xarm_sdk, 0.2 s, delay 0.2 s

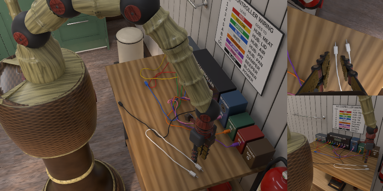R 538 -379 73, 0 1 -100, -93 -36 0, 28. Base. Camera 160 -952 1088, 19 68 -71, 96 -29 -3
arm.set_servo_cartesian([537.7, -379.4, 72.9, -179.9, 0.5, -68.7])
arm.set_gripper_position(179)
base.move(0.0, 0.0, 0.0)

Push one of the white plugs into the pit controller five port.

arm.set_servo_cartesian([536.5, -383.1, 51.2, -180.2, 0.2, -69.3])
base.move(0.1, 0.0, 0.0)
